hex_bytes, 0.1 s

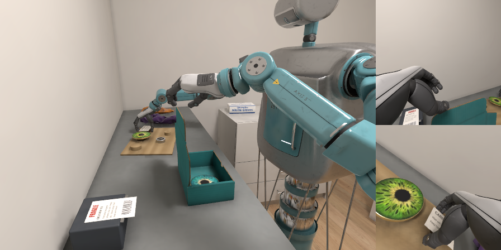R -259 417 1168, -3 100 1, -99 -3 13, 68, tips 15 5 125, 21 88 125, 4 88 125. L -16 129 583, -37 67 65, 92 34 17, 31, tips 15 -24 124, 21 -70 125, 4 -70 125. Base. Camera 443, -1 32 95, 100 3 0

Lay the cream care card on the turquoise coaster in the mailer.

80080080080080080085180082B8008007D08008007D1800800800800800800800AB9800800800800800800800800800800800800
